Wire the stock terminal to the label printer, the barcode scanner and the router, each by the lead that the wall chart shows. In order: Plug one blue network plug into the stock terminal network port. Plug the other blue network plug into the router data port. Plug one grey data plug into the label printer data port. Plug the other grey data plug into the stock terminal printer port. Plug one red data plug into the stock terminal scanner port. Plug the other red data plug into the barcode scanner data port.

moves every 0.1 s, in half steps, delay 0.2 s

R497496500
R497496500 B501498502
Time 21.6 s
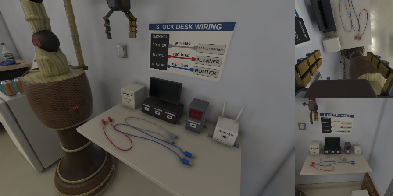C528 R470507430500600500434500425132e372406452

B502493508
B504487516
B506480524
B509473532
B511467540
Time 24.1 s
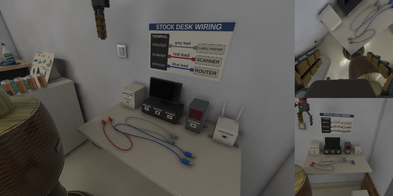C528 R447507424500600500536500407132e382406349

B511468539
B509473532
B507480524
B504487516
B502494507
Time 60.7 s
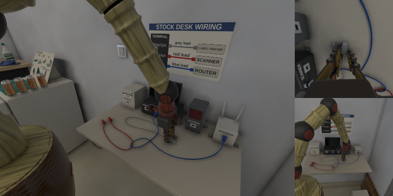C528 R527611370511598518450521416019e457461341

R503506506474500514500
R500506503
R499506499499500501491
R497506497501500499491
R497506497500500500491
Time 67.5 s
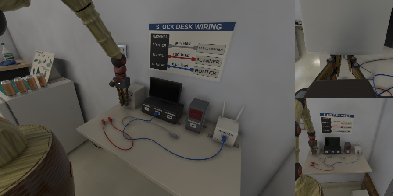C528 R465604441504600505588499452017e423456380

hold
R499494499503498500510
R499490501506498497508
hold
hold
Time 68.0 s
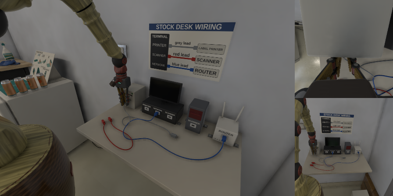C528 R465604441505600506588499452017e422456380

hold
hold
hold
R500496497
hold
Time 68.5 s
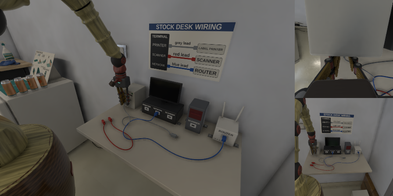C528 R465603441505600507588499453025e422455379

hold
R500472492500502500500
R504448479503506500500
R518438460506518500500
R536448441508530500500
R551470430511540500500
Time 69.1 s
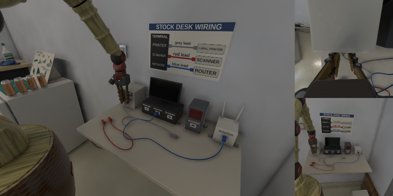C528 R466596438506599509586499450025e420449372

R560492427514544500495
R564502429514546500500
R564502429514546502500
R563500427514546502500
R564500426514546502500
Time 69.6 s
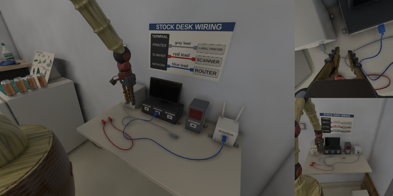C528 R483592418511598519557510418025e424446359

R563500427517544502500
R563500427517544505500
R564500426517544505500
R564502426517544505500
R563504427519544506500
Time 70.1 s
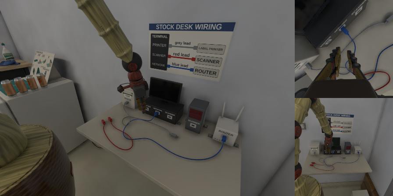C528 R501593398516594529517526405020e431447347

R563504427517544508500
R563508427519544509500
R563510430519542509500
R559514437519538509500
R551520449516532509500
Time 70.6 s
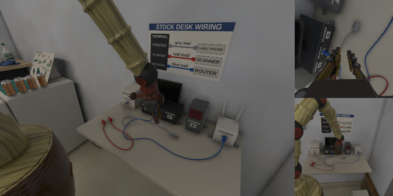C528 R518595381521590537479541411020e441452336

R539524468511524505500
R528524485506516503500
R514518497503508500500
R503510503
hold
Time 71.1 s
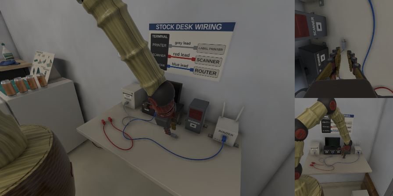C528 R530601371524587542457549424020e450459332

hold
R497498500
R499498501
hold
hold
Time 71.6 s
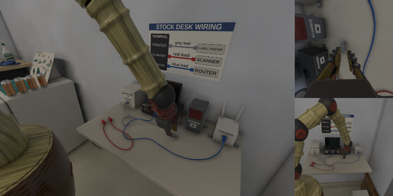C528 R530603371525587542457549424020e450459332

R496496502
R494496503
hold
hold
hold
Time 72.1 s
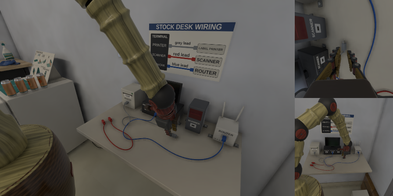C528 R530602372525587542457549424020e449459332

R500512506
R500526511500502500500
R500528511
R502518507
R499512501
R497510500
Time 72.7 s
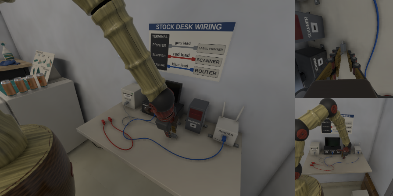C528 R531608374525587542456549425020e453463334

hold
R500500503
R503500508497500503500
R505502513493500504500
R506506514486500509500
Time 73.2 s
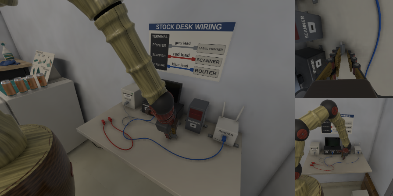C528 R531609375525587542456549425021e454464335

R505508513481500512500
R505508513479500513500
R503502511478500512500
R502502507485500508497
R500500503496500502497
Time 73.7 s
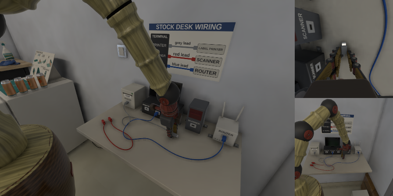C528 R533611378516595528452533418021e458464342

hold
R499500499501500499497
R499498499500500500500
hold
R500500503493500504500
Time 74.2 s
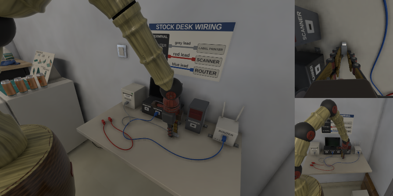C528 R533611379514596524452528417019e459464343

R500500506482500511500
R500502508474500516500
R503506508468500519500
R503506506474500514500
R501506501487500505500
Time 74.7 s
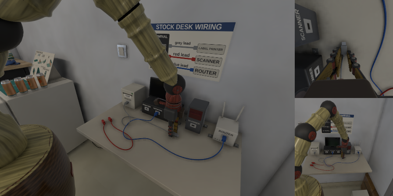C528 R534611380505599509450511414018e462468351

R499506499497500500491
R499506499501500499491
R499506499501500501491
hold
R499506499500500500500
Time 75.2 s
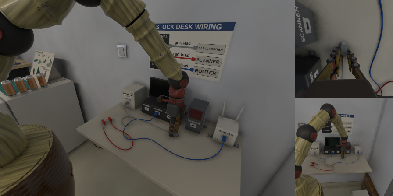C528 R534612381501600500450501414018e463470353

hold
hold
hold
R499480499500494500500
R497456500500484500500
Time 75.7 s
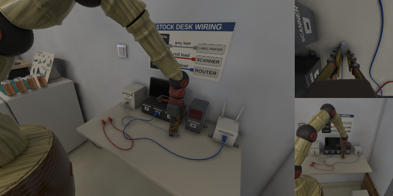C528 R534612381501600500450500414017e463470353

R497440503500470500500
R494440503500458500500
R496450507500450500500
R497460509501446501500
R497468509500446503500
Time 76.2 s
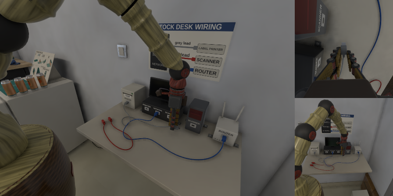C528 R534599382501600500479500402017e458463351

R496470507500446500500
R490472510500446500500
R484474515500446500500
R475476521500446500500
R467478527500446500500
